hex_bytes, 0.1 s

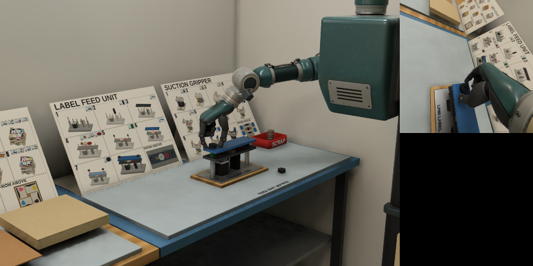R 39 463 1596, 0 100 1, -99 0 -17, 19, tips 15 23 124, 15 71 126, 7 43 73, -10 40 63, -22 40 57. Base. Camera 597, 0 26 97, 100 0 0

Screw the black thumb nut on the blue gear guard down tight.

7FB8008018067FE636CE380080080080080080080080080080080080F800800800800800800
